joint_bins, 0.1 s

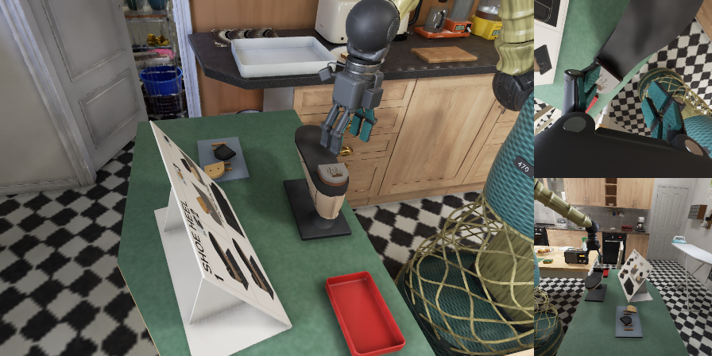R joints 154 8 29 104 -23 -57 101, 681 -41 248, 0 0 -100, -91 -42 0, 78. Torso joints 493. Camera 972 512 636, -16 -75 -65, -98 19 3

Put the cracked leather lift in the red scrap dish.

128 122 124 124 137 127 142 177 128
